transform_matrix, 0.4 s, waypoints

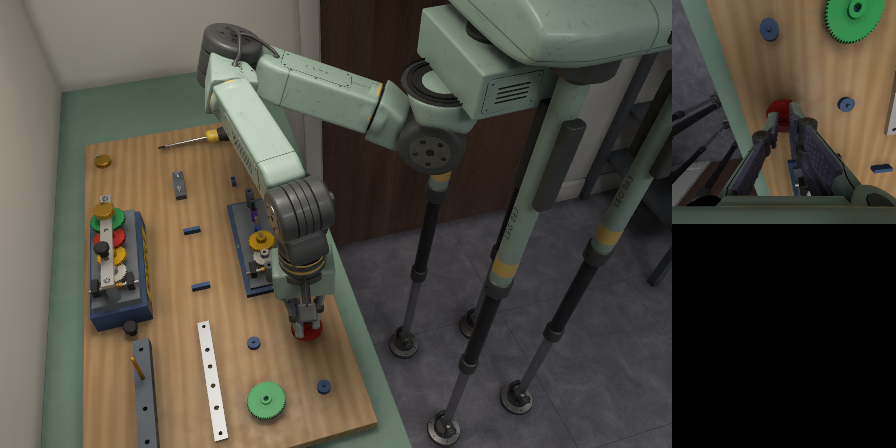R 521 204 54, 0 0 -100, 98 -22 0, 12. Base. Camera 634 658 791, -22 -63 -74, -95 33 1
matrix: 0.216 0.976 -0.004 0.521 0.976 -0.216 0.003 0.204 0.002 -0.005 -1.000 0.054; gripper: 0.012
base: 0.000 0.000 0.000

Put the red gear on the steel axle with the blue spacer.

matrix: 0.216 0.976 -0.004 0.524 0.976 -0.216 0.003 0.181 0.002 -0.004 -1.000 0.105; gripper: 0.000
